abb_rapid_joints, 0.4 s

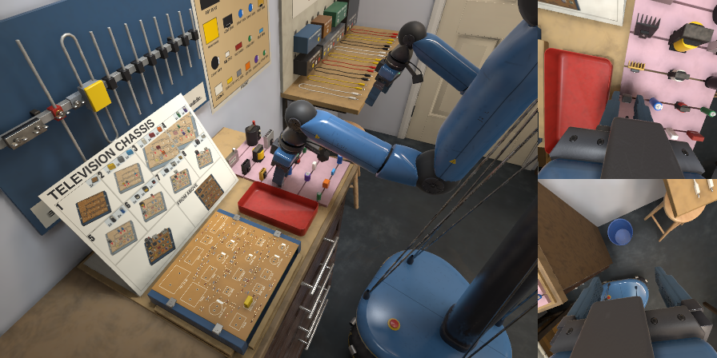R joints -10 -3 122 -3 -102 9, 456 -159 117, 30 0 -96, 0 -100 0, 94. L joints 13 4 103 0 -92 -1, 506 310 58, 25 5 -97, 21 -98 0, 28. Torso joints 811. Base. Camera 64 842 707, 49 -53 -69, -76 -64 -4
T_ROB_R: MoveAbsJ [-10.3,-2.9,121.5,-3.0,-101.6,9.0], vmax, fine, tool0;
T_ROB_R: g_MoveTo 94.0;
T_ROB_L: MoveAbsJ [12.6,4.3,102.7,0.1,-92.1,-0.7], vmax, fine, tool0;
T_ROB_L: g_MoveTo 27.9;
Set_torso [811.0];
Set_base [0.0,0.0,0.0];

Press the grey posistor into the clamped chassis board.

T_ROB_L: MoveAbsJ [12.6,4.0,101.2,0.2,-90.2,-0.8], vmax, fine, tool0;
